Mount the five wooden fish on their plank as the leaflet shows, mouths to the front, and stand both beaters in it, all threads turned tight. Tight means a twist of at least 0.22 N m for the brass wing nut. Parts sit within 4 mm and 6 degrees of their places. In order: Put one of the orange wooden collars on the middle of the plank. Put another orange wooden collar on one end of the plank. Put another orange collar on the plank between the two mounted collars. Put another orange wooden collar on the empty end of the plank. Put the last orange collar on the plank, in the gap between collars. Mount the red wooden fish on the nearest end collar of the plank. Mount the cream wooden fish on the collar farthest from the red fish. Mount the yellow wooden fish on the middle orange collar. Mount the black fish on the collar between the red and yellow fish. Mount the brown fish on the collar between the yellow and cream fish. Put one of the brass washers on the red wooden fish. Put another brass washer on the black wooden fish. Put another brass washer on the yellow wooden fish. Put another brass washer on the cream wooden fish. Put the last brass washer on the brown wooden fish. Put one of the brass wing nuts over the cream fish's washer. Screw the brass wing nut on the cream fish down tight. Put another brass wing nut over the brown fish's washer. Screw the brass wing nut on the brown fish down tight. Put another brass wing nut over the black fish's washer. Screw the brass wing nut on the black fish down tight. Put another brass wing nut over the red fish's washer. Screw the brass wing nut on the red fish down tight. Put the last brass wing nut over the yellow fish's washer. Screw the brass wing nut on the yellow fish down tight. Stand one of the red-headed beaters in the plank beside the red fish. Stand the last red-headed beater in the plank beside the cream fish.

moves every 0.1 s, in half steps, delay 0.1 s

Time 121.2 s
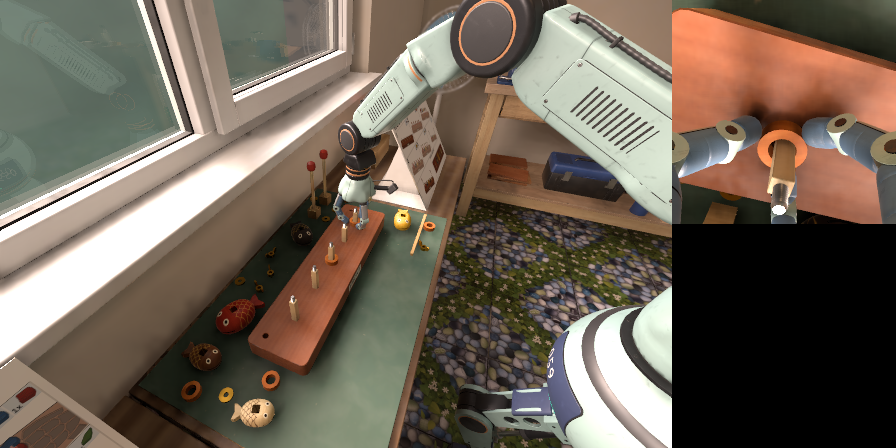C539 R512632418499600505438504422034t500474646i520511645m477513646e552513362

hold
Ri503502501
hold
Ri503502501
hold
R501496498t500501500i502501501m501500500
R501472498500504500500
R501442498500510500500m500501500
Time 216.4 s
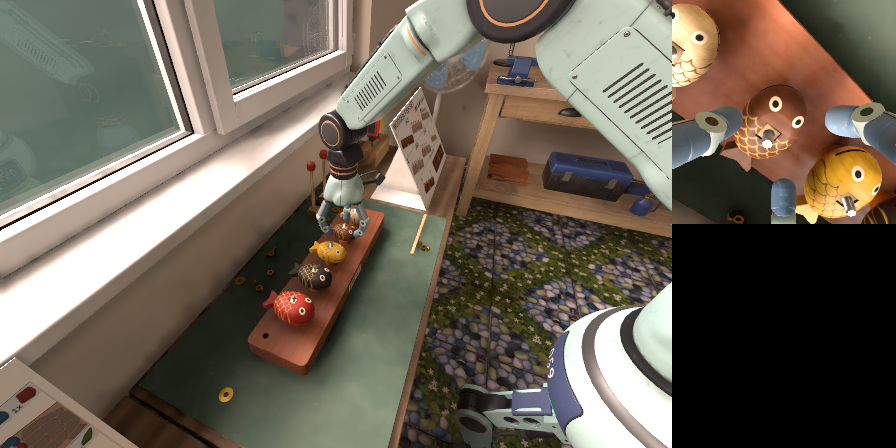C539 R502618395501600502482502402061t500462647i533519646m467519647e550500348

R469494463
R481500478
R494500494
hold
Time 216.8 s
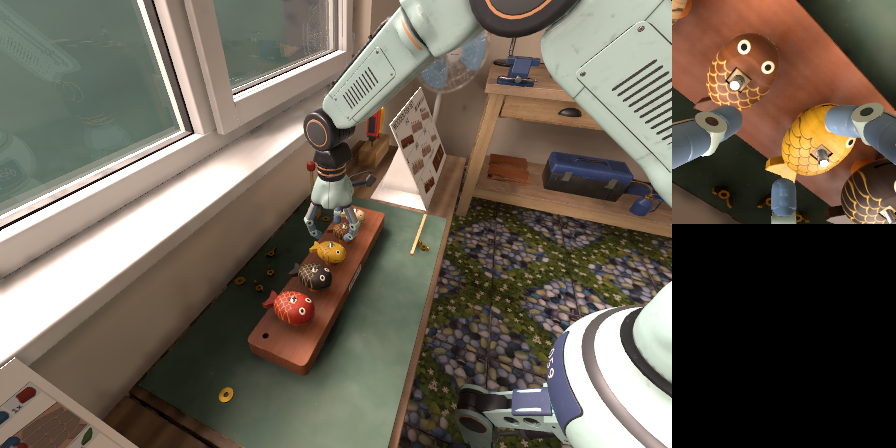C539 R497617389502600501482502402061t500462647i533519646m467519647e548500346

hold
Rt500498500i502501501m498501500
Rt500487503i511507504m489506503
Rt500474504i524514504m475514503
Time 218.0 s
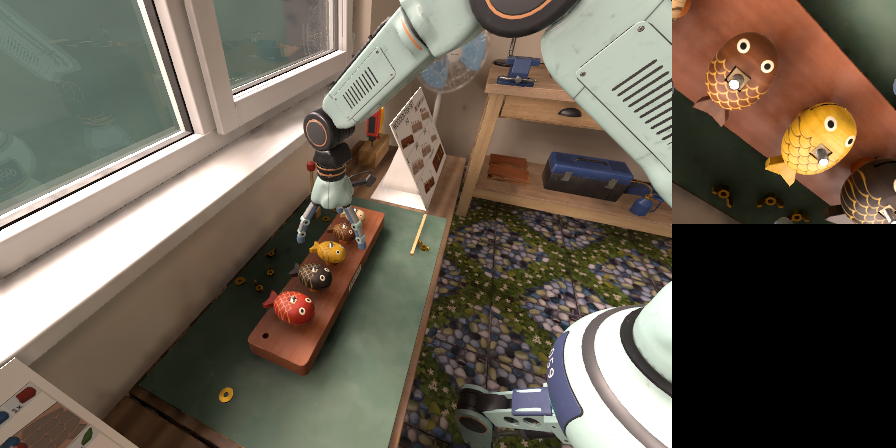C539 R497617389502600501482502402142t500419647i570541647m430540647e548500346

R497488493m510494500
R491486485t500510499i491495499m509495499
R483486475t500506499i492495499m509495499
R476488463500502500500t500505500i491495500m510495500
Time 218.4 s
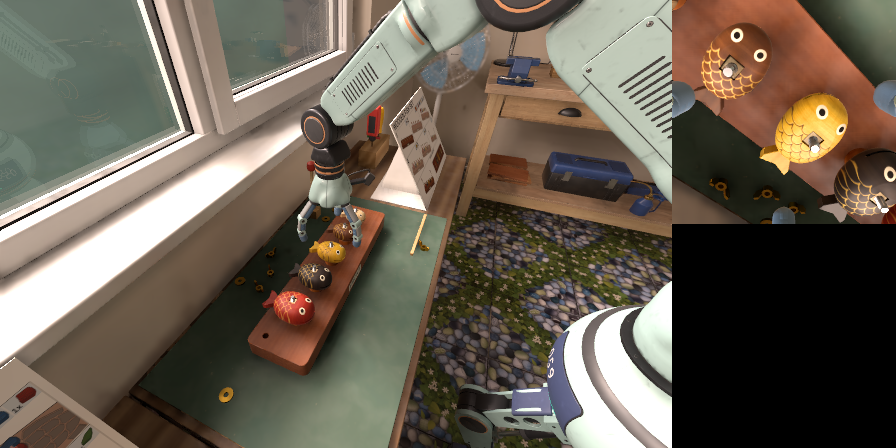C539 R495614386502600501482502402118t500433646i558533647m442533646e548498343

R473492454t500505500i490494500m511494500
R471494450t500506500i490494500m511494500
R469496449t500507500i490494500m510494500
R469498449t500508500i490494500m511494499
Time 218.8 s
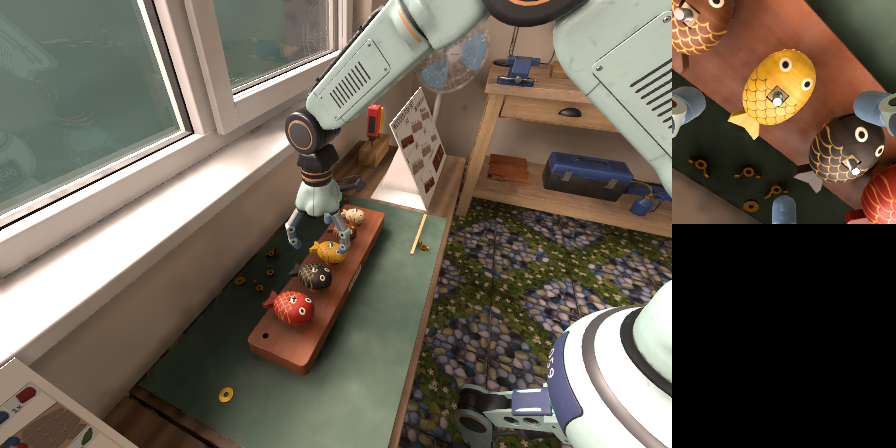C539 R489613375502600502482502402095t500440646i547527647m455526646e546497338

R469500449t500508500i490494497m510494495
R467500448499500502500t500509500i490494494m510494492
R467500448t500509500i490494489m512493487
R469502449t500510499i489494488m511494490
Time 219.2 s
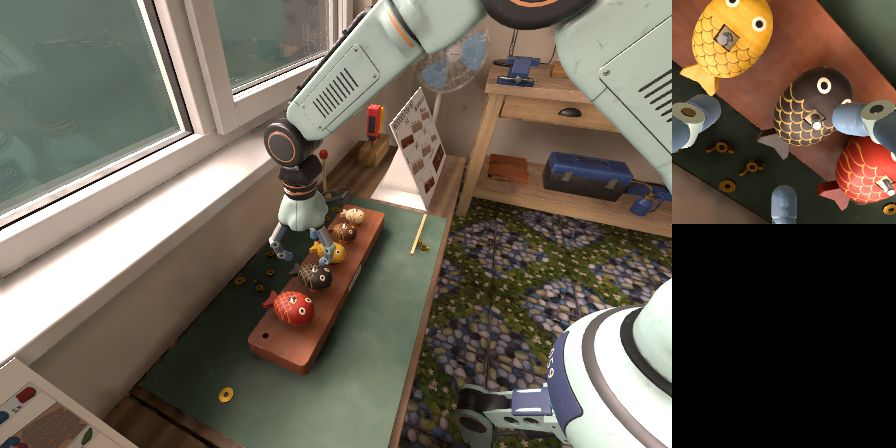C539 R481613364501600501481501402068t500450646i534519641m468518639e543497333

R469504449t500512493i490494491m509495494
R469504449t500512490i495497496m503498498
R469504449t500512488i497499499m503498500
R469506449t500511492i497499500
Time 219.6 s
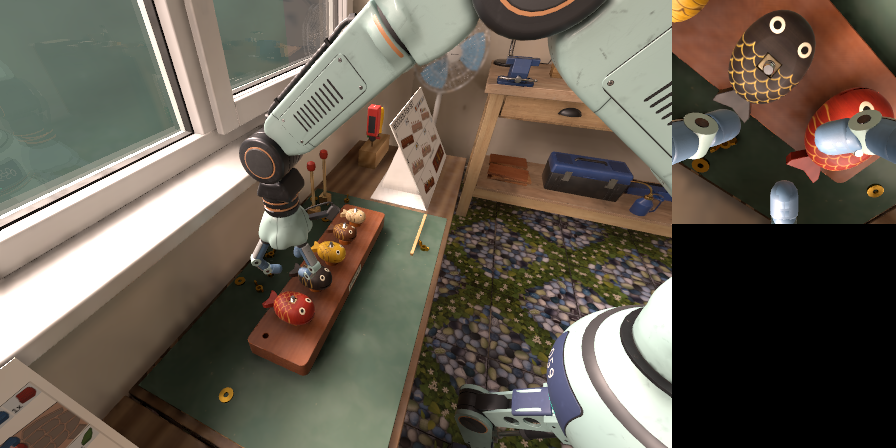C539 R475613352501600501481501402045t500465637i525514633m476514633e539499328

R469506449t500509496
R469508449t500499503i496498498m503498498
R469508449t500493504i499499500m501500500
R469510449499502502500t500499499
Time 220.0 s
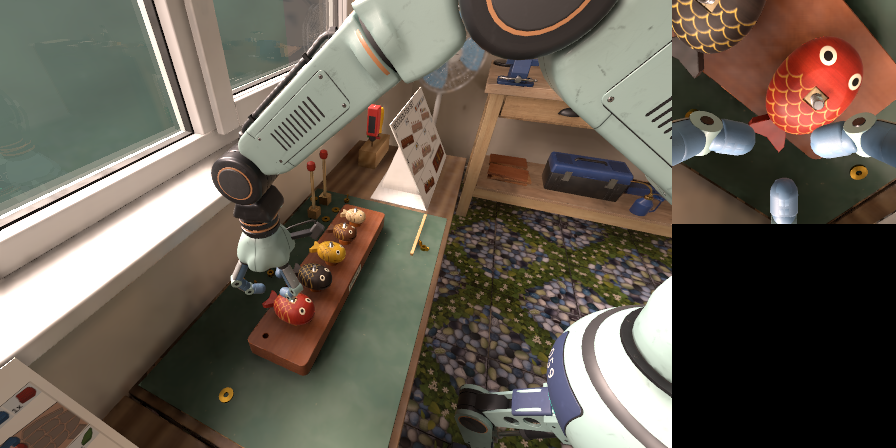C539 R468615341501600501481501402038t500469636i522513632m479512632e535502322

R469510449t500503497m499501501
R469510449t500505496m499500500
R469514449t500504499
R469516449
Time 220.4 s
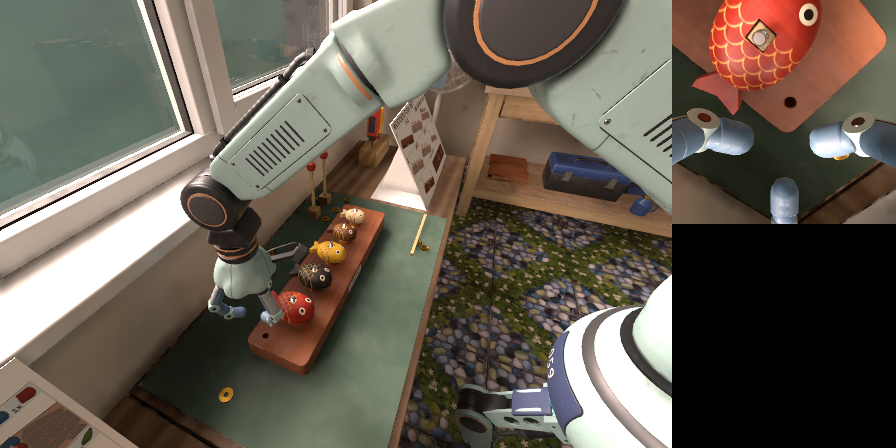C539 R461617330501600501480501402037t500472633i522513633m478513633e531506317

R471516450t500502500
R472518451
R472522451
R471526453
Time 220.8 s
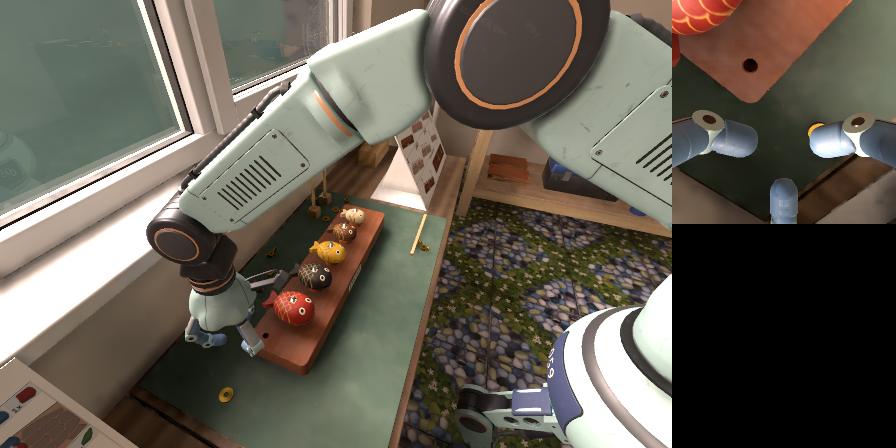C539 R455622319501600501481501402036t500474633i522513633m477513633e527512312

R472532455499500502500
R477538461
R482542469
R485544478
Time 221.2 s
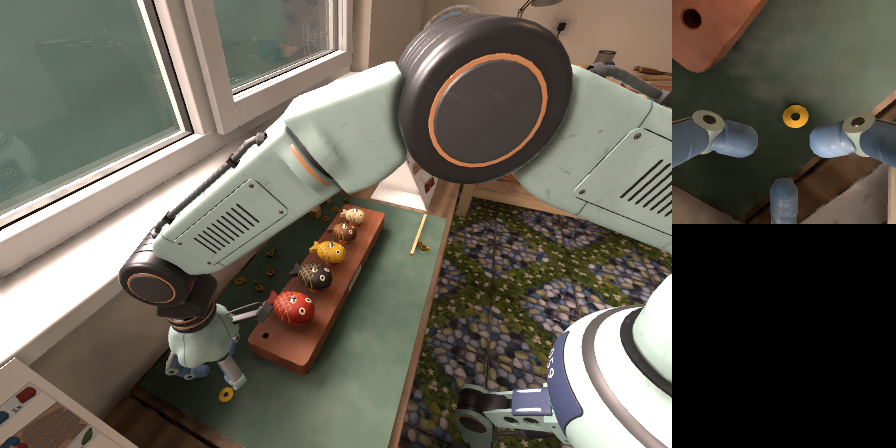C539 R449630310500600500481500402036t500474633i522513633m477513633e523520308

R492544487
R496536495
R498526499
R500514500
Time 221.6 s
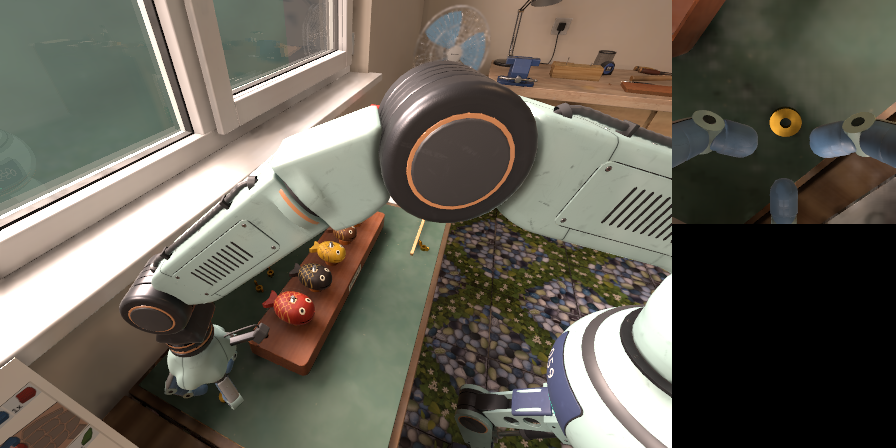C539 R448637308500600500480500402036t500474633i522513633m477513633e520527307

hold
hold
hold
R503516499
R504532501
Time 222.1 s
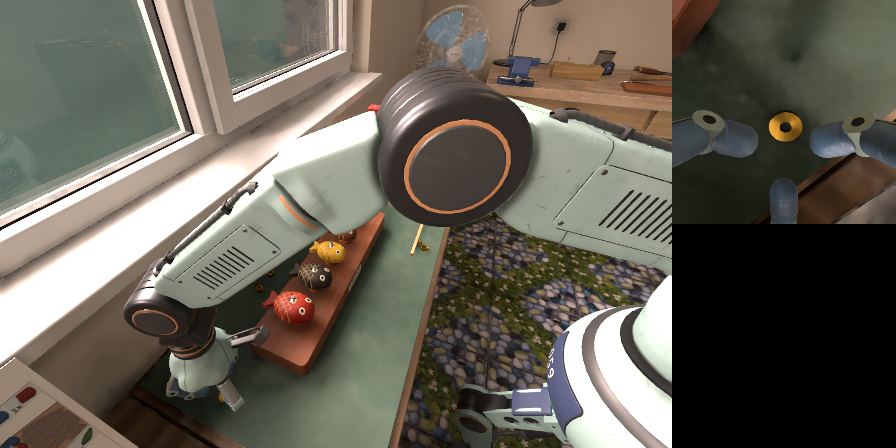C539 R448638308500600500480500402036t500474633i522513633m477513633e520528307

R503540502
R502536501
R500522500
hold
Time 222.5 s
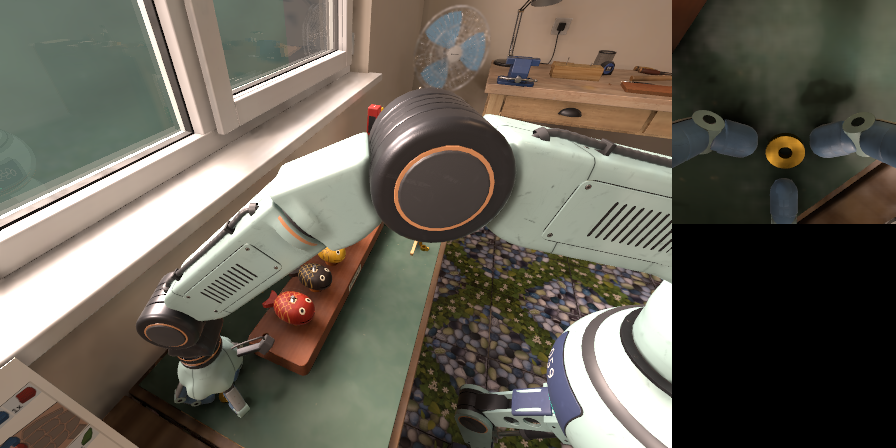C539 R449646308500600500480500402036t500474633i522513633m478513632e519532307

R500502500
Rt500505500i496498500m504498500
hold
Ri496498500
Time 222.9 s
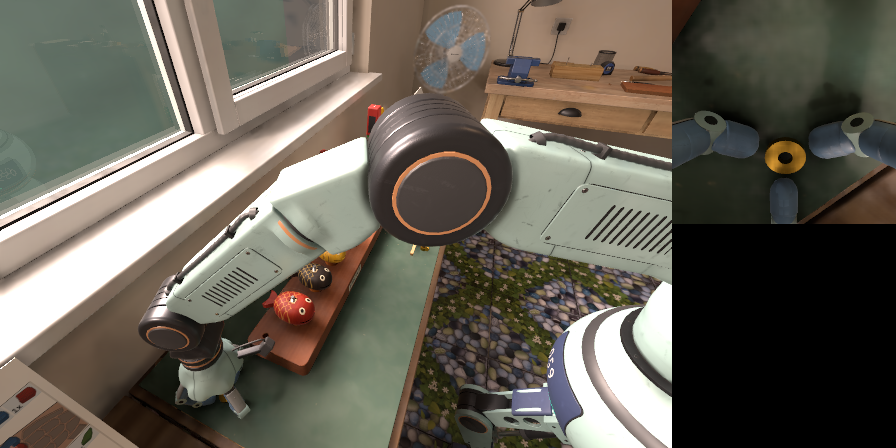C539 R449646308500600500480500402030t500477633i520512632m480512632e519532307

Rt500503500i496498500m504498500
Rt500503500i496498500m504498500
Ri496498500
Rt500503500i496498500m504498500
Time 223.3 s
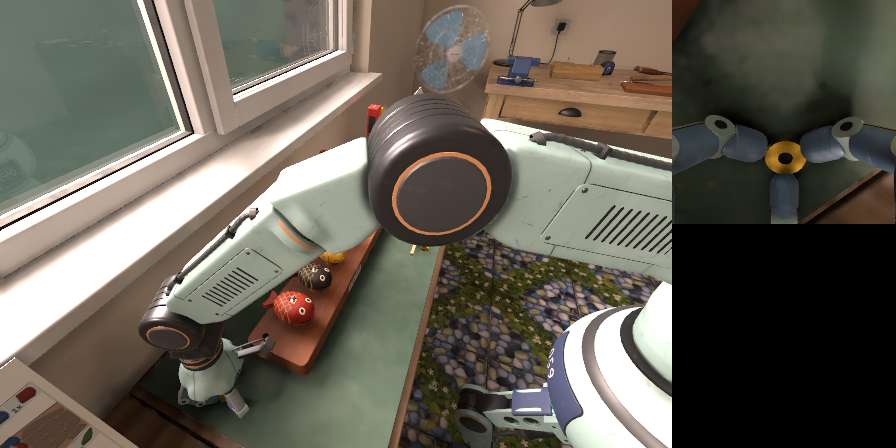C539 R449646308500600500480500402022t500481632i516509632m484510632e519532307

Rt500503500i496498500m504498500
Rt500504500i501500500m499500500
Rt500500499i498499499m501499499
Rt500502498i495497497m504498497
Rm505497497
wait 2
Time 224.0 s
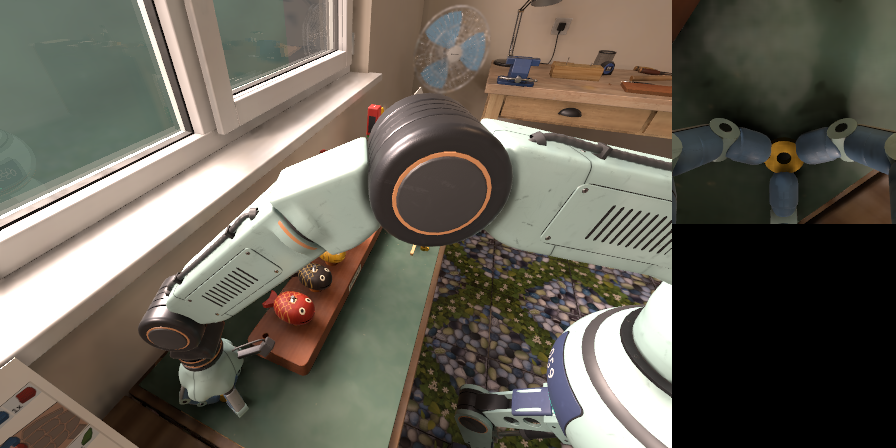C539 R449646308500600500480500402019t500483632i515508632m484509632e519532307

R502476501i495498497
R506450506500502500500
R517424521499504502500m505498498
R532414538500504500500t500503498i494498496m506497497
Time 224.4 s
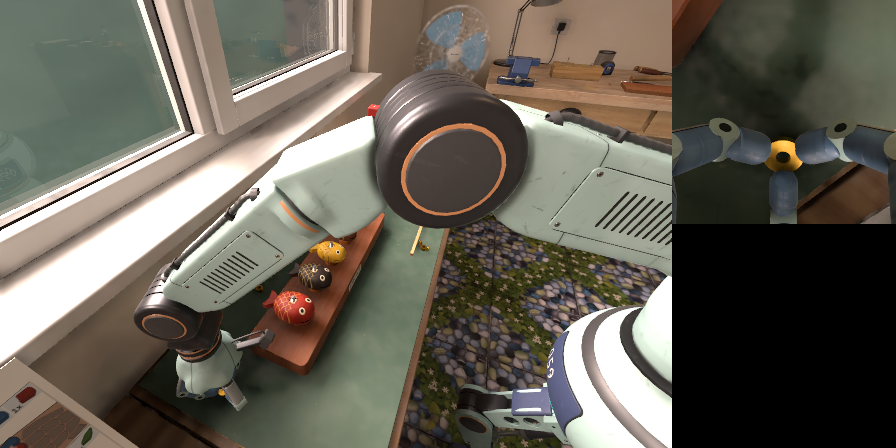C539 R451637310499600500479500402019t500482632i515508632m485509632e522523308

R546418554498504499500i494498497
R557428563498506499500
R564438570501506498500
R568446575501506498500
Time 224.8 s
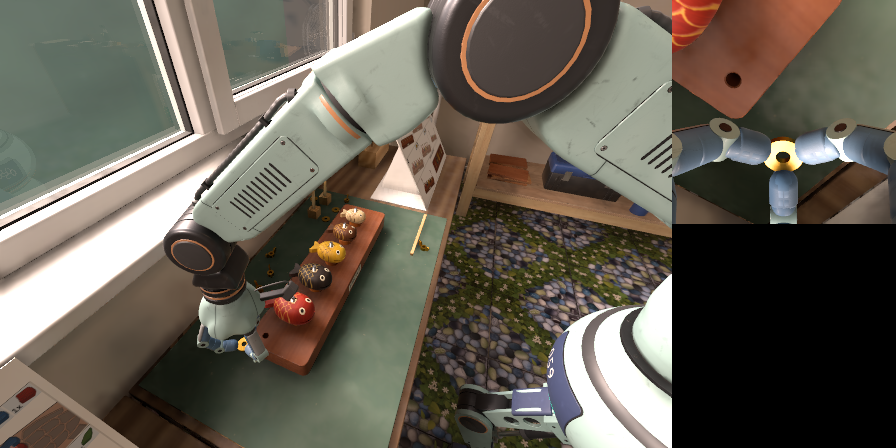C539 R462620324499600500475500403019t500482632i515508632m485509632e531505315

R567456577
R566464574499504497500
R549480556
R531496537501502498500
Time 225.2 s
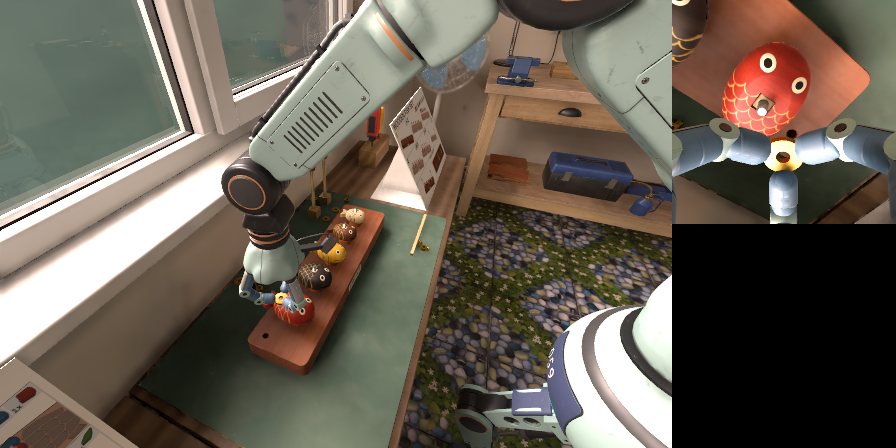C539 R476613339499600499472499404019t500482632i515508632m485509632e541495322

R515502517
hold
hold
hold
R498504499
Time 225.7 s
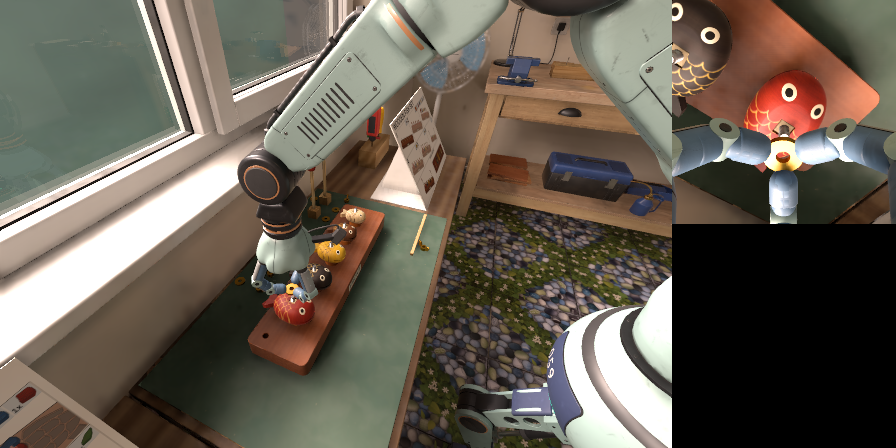C539 R478613341500600500472500404019t500482632i515508632m485509632e541494323

R497510498
R498516499
R500518500
R500518500
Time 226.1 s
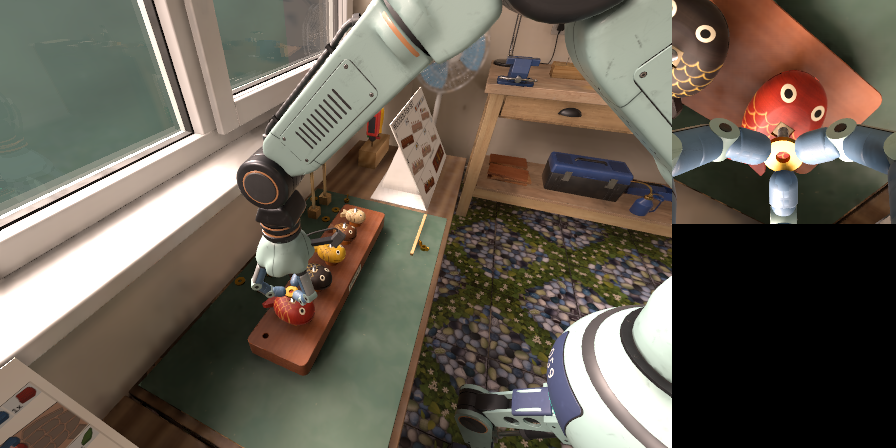C539 R478616341500600500472500404019t500482632i515508632m485509632e540496323

R500516500
R500512500
R500506500
hold
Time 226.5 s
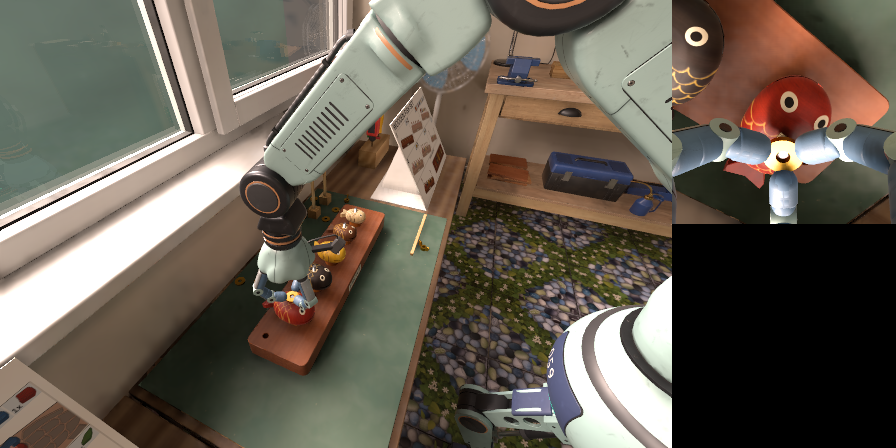C539 R477619341500600500472500404019t500482632i515508632m485509632e539497323

hold
R500508500
R500514500t500502499i495499497m505498497
R500510500t500501500i498500499m502499499
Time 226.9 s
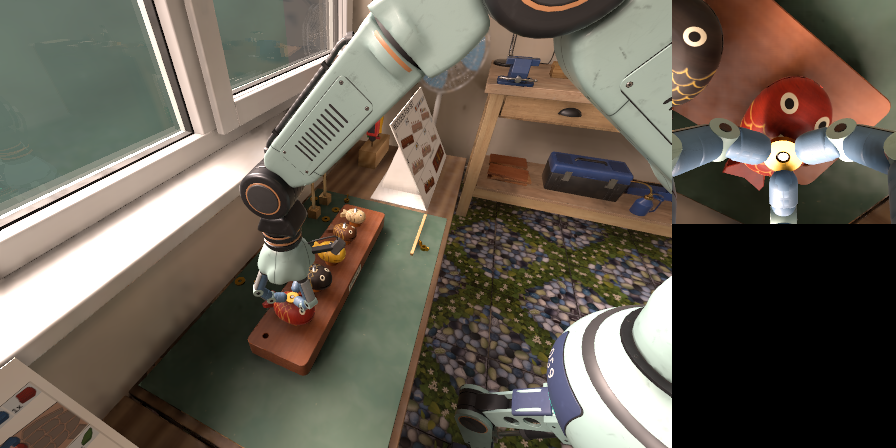C539 R478620341500600500472500404019t500482632i515508632m485509632e538498323

Rt500499500i501501500m499501500
R500502500t500496500i503502500m497502500
Rt500494500i505503500m495503500
Ri506503500m494503500
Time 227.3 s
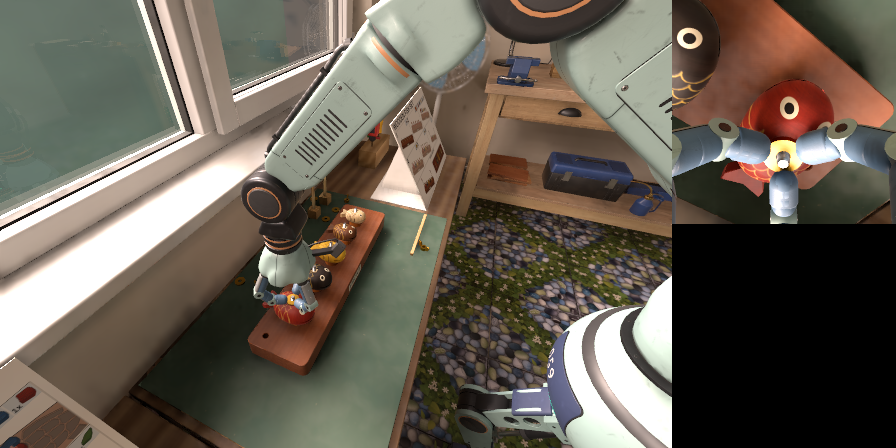C539 R477621341500600500472500404022t500480632i516509632m483510632e538498323

Rm497502500
hold
hold
hold
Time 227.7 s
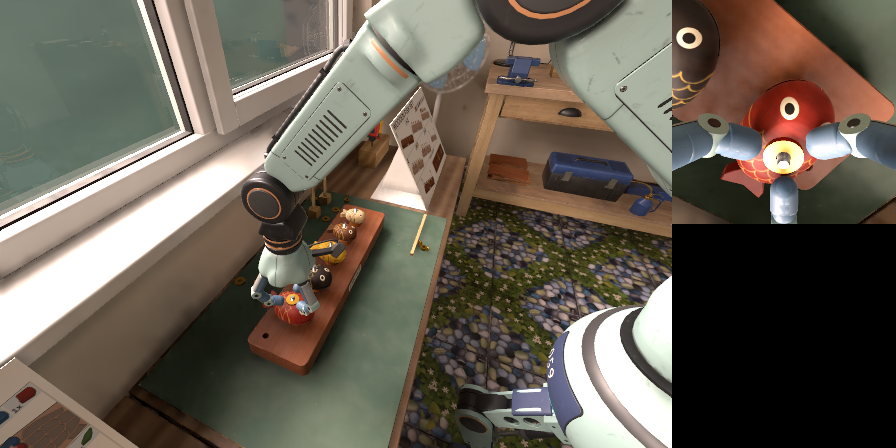C539 R477621341500600500472500404032t500476632i521512632m480512632e538498323

hold
R498484503502486504500
R492468509505470510500
R475462527509452515500
R462468544514442519500
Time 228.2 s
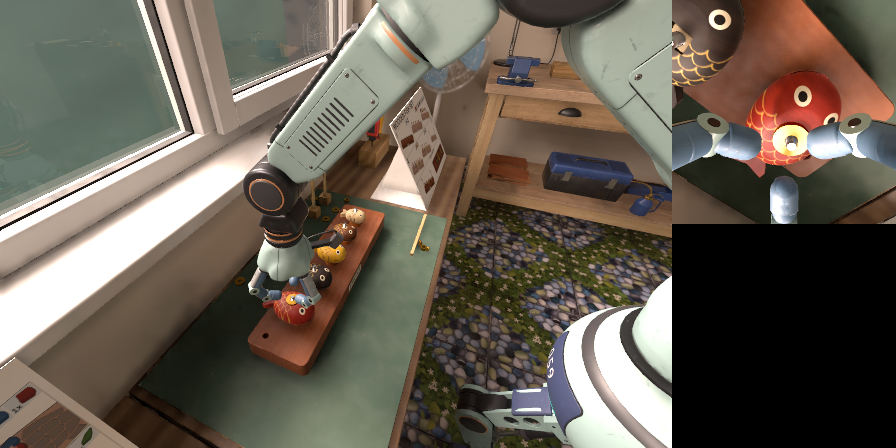C539 R475615344492600503493503400032t500476632i521512632m480512632e541495323

R460476546515446517500
R469484532512460510500
R484490518508478505500
hold
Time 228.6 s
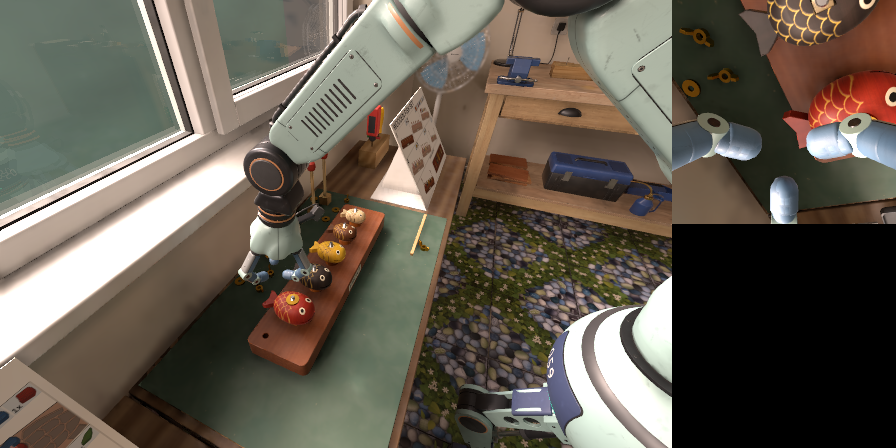C539 R468611351482598508523512403032t500476632i521512632m480512632e542494325

R500500500
hold
Rt500500501i500500501m500500501
R500500500t500506504i497500505m502499505
Rt500525508i499502515m503498515
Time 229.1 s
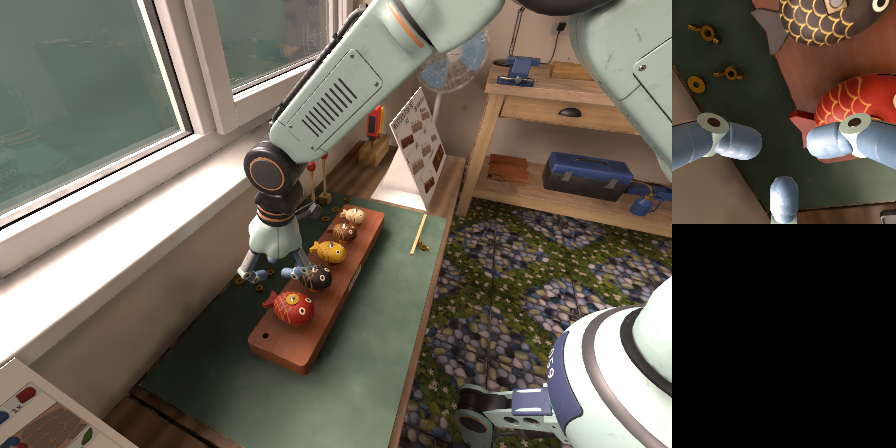C539 R468611351482598508523513404031t500477633i521512634m479512633e542494325

Rt500542505i493500520m501499521
Rt500550493i496502518m505496517
Rt500536489i492498508
Ri494498502
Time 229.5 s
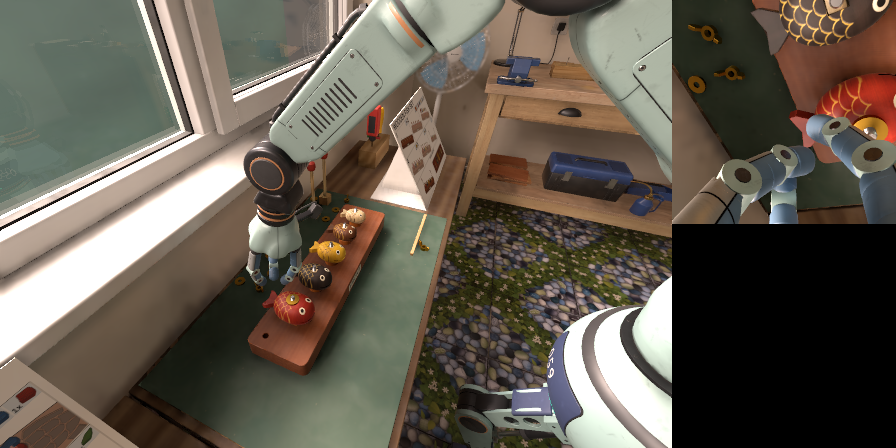C539 R468611351482598508523513404032t500527635i518515656m481511655e542494325

Rt500505497m503498500
Rt500502498i497499500m502499500
R499500502
R494492506499498502500
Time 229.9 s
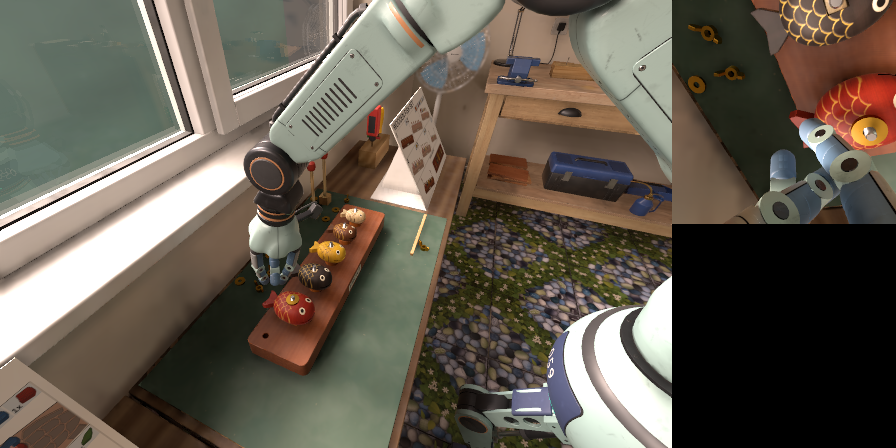C539 R468611351482598508523513404031t500533630i513513655m484508656e542494325

R482488512501494503500
R460506529508478505500
R435530544513464509500
R424546551517456511500
